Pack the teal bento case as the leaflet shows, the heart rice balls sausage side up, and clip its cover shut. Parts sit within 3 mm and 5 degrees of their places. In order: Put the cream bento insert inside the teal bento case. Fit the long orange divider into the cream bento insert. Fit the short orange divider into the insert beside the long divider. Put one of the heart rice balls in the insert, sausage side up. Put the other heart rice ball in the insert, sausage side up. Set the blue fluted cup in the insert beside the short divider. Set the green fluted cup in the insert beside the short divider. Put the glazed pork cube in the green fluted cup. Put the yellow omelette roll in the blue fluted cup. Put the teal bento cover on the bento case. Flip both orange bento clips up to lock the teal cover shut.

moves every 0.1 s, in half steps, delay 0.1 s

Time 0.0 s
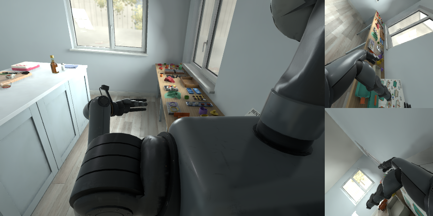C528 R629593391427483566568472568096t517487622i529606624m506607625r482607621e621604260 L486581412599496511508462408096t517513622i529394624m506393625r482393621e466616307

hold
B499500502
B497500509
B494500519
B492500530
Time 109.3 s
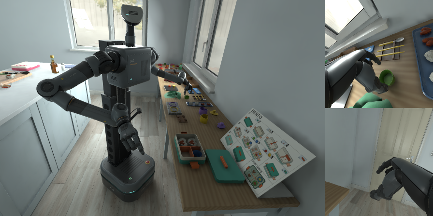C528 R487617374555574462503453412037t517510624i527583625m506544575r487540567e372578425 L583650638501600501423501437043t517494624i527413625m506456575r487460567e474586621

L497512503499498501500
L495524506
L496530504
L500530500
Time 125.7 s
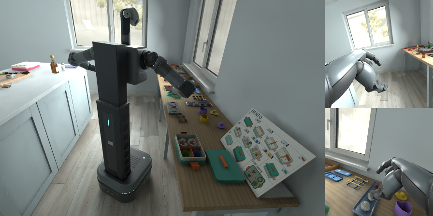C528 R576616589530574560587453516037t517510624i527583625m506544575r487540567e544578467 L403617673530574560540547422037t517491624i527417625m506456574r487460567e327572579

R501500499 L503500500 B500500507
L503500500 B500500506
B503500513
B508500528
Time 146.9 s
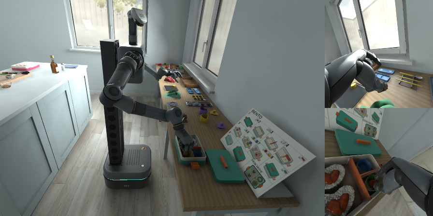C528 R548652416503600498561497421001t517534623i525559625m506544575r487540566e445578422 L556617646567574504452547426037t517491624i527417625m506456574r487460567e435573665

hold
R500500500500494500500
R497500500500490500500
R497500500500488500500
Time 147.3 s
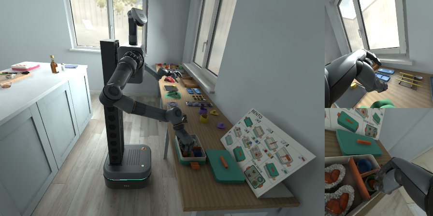C528 R548652416503600498563497423001t517534623i525559625m506544575r487540566e444577422 L556617646567574504452547426037t517491624i527417625m506456574r487460567e435573665

R497500500500490500500
R500508500
R500516500
R500518500
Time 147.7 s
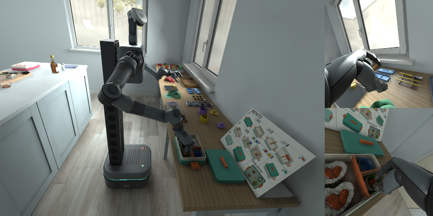C528 R547653416503600498567497426001t517534623i525559625m506544575r487540566e443576422 L556617646567574504452547426037t517491624i527417625m506456574r487460567e435573665

R500512500
R501506499
R504500498
R504496498e504492496
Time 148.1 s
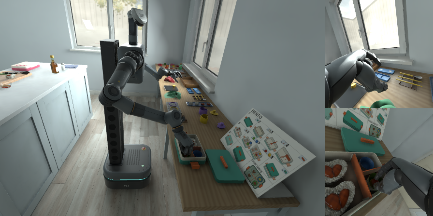C528 R547655416503600498567497426000t517534623i525559625m506544575r487540566e444578422 L556617646567574504452547426037t517491624i527417625m506456574r487460567e435573665

R501490499t500501500
R500484500
R500480500
R500486500
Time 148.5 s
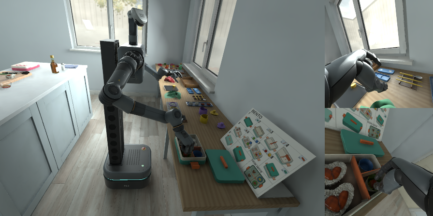C528 R548653416503600498567497426000t517535623i525559625m506544575r487540566e444576421 L556617646567574504452547426037t517491624i527417625m506456574r487460567e435573665

hold
hold
hold
R497500500i500499500
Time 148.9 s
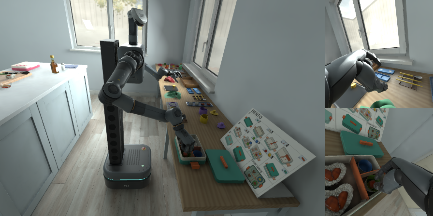C528 R548651416503600498567497426000t517535623i525559625m506544575r487540566e444575421 L556617646567574504452547426037t517491624i527417625m506456574r487460567e435573665

R496500502
R496510502
R499518501
R500518500
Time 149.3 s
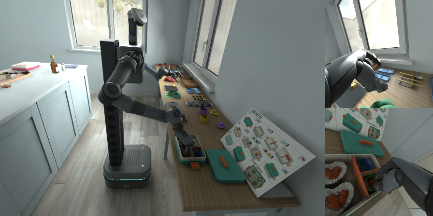C528 R547652416503600498567497426000t517535623i524558625m506544575r487540566e444576421 L556617646567574504452547426037t517491624i527417625m506456574r487460567e435573665

R501514499
R501508499
R504500498
R504494498
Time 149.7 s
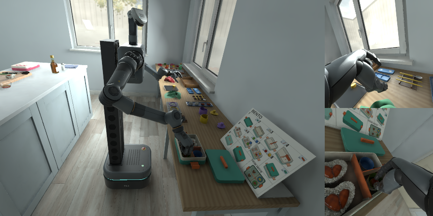C528 R548655416503600498567497426000t517535623i524558625m506544575r487540566e444578422 L556617646567574504452547426037t517491624i527417625m506456574r487460567e435573665

R501490499
R500484500
R500482500
R500486500
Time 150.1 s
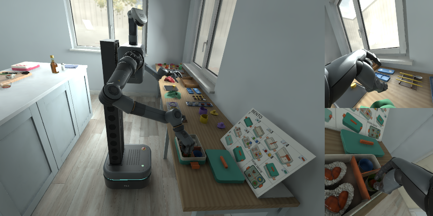C528 R548653416503600498567497426000t517535623i524558625m506544575r487540566e444577422 L556617646567574504452547426037t517491624i527417625m506456574r487460567e435573665

hold
hold
hold
R502476504500496497500e495478493 L498506520497496503500t500496500i499505500
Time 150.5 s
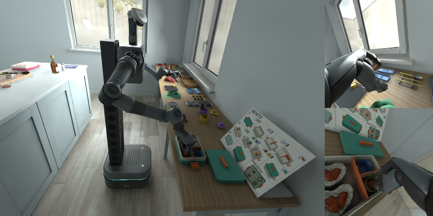C528 R548651416503600498567497426000t517535623i524558625m506544575r487540566e444576421 L556617646567574504452547426037t517491624i527417625m506456574r487460567e435573665

R505452510500490494500 L500512543496490507500t500491500
R508442521498478487500 L499518568501480508500t500496500
R513442533495468482500 L498522587506472508500t500497500i499505500e510506501
R518448540491460476500 L498526599512466505500t500498500e517516499
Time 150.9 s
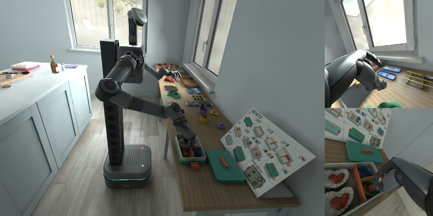C528 R550642419510599498575491435000t517535623i524558625m506544575r487540566e441570420 L555620657562577511458545421029t517485624i526422625m506456574r487460567e435572665

R520456544490456472500 L497528606516464503500t500497500e520526496
R520464547485454471500 L498530608507466507500t501499500i500503500e520522496
R521468548481454470500 L500532606495470512500t501497499i500504499m500500498r500499498e521512500
R523470550481454473500 L499534603480474520500t500499500i500500499m500500501r500499500e523500504
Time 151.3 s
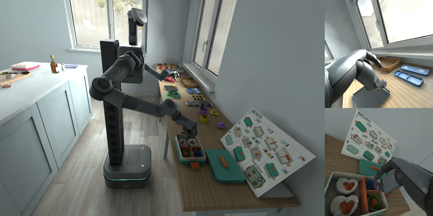C528 R554633427528596495587473460000t517535623i524558625m506544575r487540566e433570422 L555625677555578529474549417025t517483624i526426625m506456574r487460567e438576665

R523472550483452474500 L500534599469478526500i500498500m500500501r500500501e529488510
R526470549481450476500 L503532591465480528500e538482512
R527470551480452477500 L502532585464482529500e546484511
R529470552482452478500 L502536585465482531500e557492508
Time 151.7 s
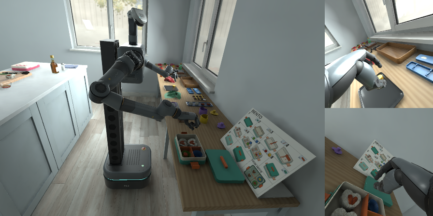C528 R559626438548588496588452497000t517535623i524558625m506544575r487540566e430576427 L554633698536591520483528405024t517482624i526426625m506456575r487460567e444574667

R527472551483452480500 L502544582468480530500
R524474545482458481500 L502556571477482525500
R521478537483468483500 L502564555488486519500
R514484526488478487500 L498558533495490512500
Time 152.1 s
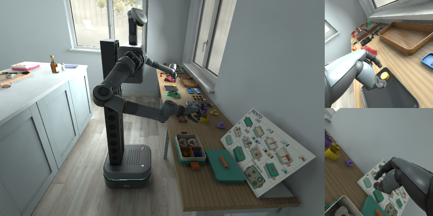C528 R566619450562578502572441536000t517535623i524558625m506544575r487540566e433581427 L553645716513599500494501400024t517482624i526426625m506456575r487460567e458576667

R508488518491486489500 L498544511
R502494510494492495500 L499526501
R499498501499496499500 L499510499
hold
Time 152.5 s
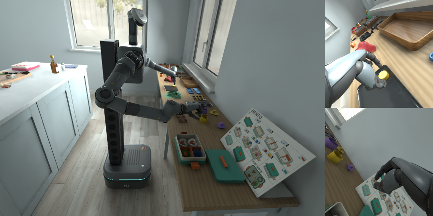C528 R568616454567574504565440547000t517535623i524558625m506544575r487540566e435584428 L553653719510599499498499400024t517482624i526426625m506456575r487460567e465581664

hold
hold
L495508509500496500500
R500500500 L492518515501492499500
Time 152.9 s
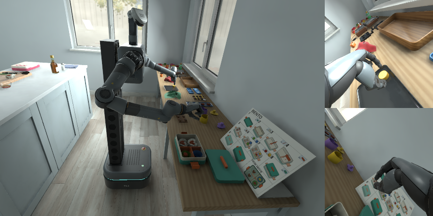C528 R568616454567574504565439547000t517535623i524558625m506544575r487540566e435584428 L553653719510599499498500400024t517482624i526426625m506456575r487460567e464581664

L495524512501492499500
L499528504
L500524500
L499520499
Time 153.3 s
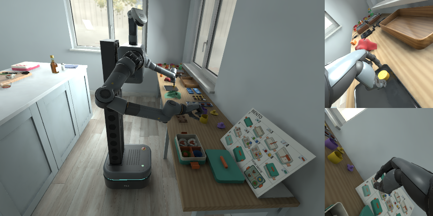C528 R568616454567574504565439546000t517535623i524558625m506544575r487540566e435584428 L552658721511599500502500400024t517482624i526426625m506456575r487460567e466584662

L500510500
hold
L500500500
Lt500497500i500503500
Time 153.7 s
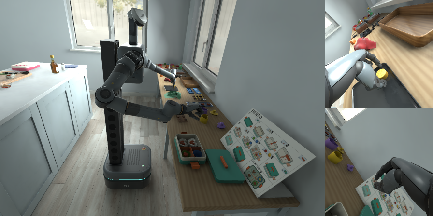C528 R568616454567574504565439546000t517535623i524558625m506544575r487540566e435584428 L552660721511599501502500400024t517482624i526426625m506456575r487460567e467585661

Lt500494500i500505500
Li500505500
Lt500495500i500505500
Lt500496500i500505500
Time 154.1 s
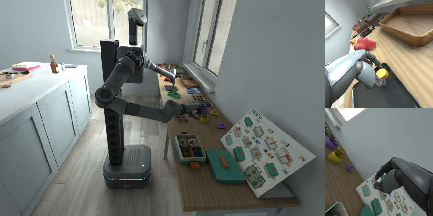C528 R568616454567574504565439546000t517535623i524558625m506544575r487540566e435584428 L552660721511599501502500400017t517477624i526430625m506456575r487460567e467585661

Lt500499500i500502500m500500499r500500499
Lt500499500i500501500
Lt500498500i500502500r500500498
Lm500500499
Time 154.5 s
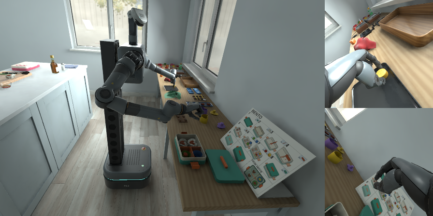C528 R568616454567574504565439546000t517535623i524558625m506544575r487540566e435584428 L552660721511599501502500400013t517475624i525433625m506456574r487460566e467585661

hold
Lt500497499i500502499
hold
hold
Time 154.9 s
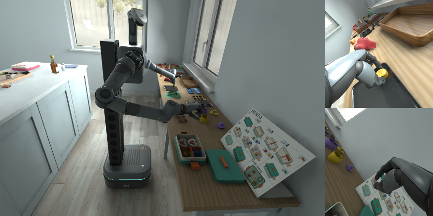C528 R568616454567574504565439546000t517535623i524558625m506544575r487540566e435584428 L552660721511599501502500400011t517473624i525435625m506456573r487460565e467585661

L500478500
L500454500i500502500
L498436496e481464521
L498430485500502500500
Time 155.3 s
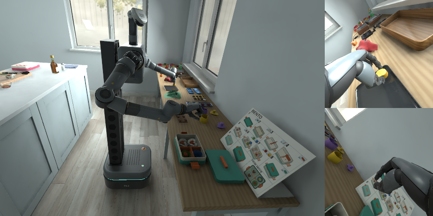C528 R568616454567574504565439546000t517535623i524558625m506544575r487540566e435584428 L552654721511599501502500400010t517472623i525435625m506456573r487460565e466583662

L496430454500510500500
L495438418499516501500
L493456393499520501500
L492472379500522500500e460474510
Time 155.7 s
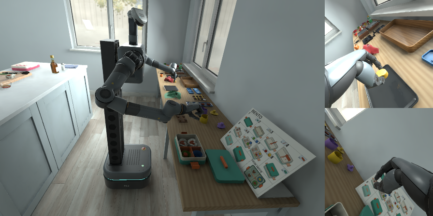C528 R568616454567574504565439546000t517535623i524558625m506544575r487540566e435584428 L551640709511599500494501400010t517472623i525436625m506456573r487460565e457575667

L492482373499524501500e466476508
L492484373499524501500e475484504
L491486374499524501500e483492501
L491486374499524501500e490500499
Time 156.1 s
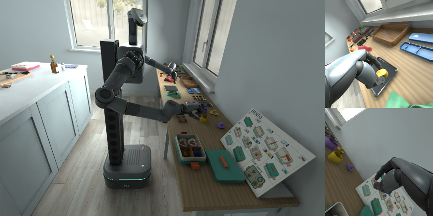C528 R568616454567574504565439546000t517535623i524558625m506544575r487540566e435584428 L550636682510599499477501403010t517472623i525436625m506456573r487460565e450570668

L493486381499524499500e496502499
L493488393499520499500e501506499
L495490418499516501500
L497494446499510501500
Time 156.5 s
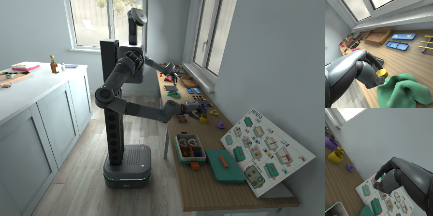C528 R568616454567574504565439546000t517535623i524558625m506544575r487540566e435584428 L548633658510599497462501408009t517472623i525436625m506456573r487460565e449571668

L500498473497506500500
L501500490
hold
hold
